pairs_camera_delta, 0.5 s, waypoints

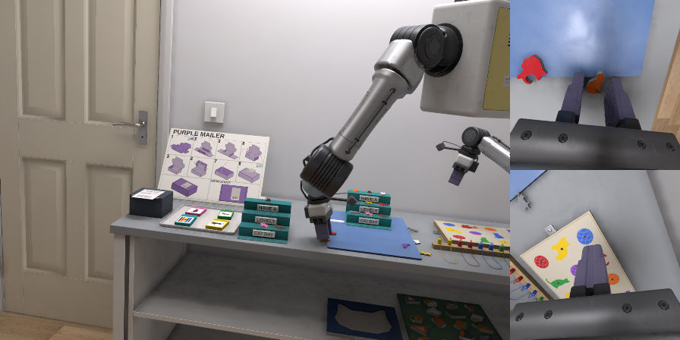R 737 40 1698, -31 90 31, 51 -12 85, 0. L 220 201 1458, 18 97 13, -36 19 -91, 28. Base. Camera 1250, 7 -98 -19

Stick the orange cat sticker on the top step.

R: position x=+0 y=+0 z=+0 grip=+1 | L: position x=+2 y=+10 z=+1 rotation rx=+0.0 ry=+0.0 rz=+0.4 grip=-9 | base forward=+0 left=+0 turn_left=+0.0
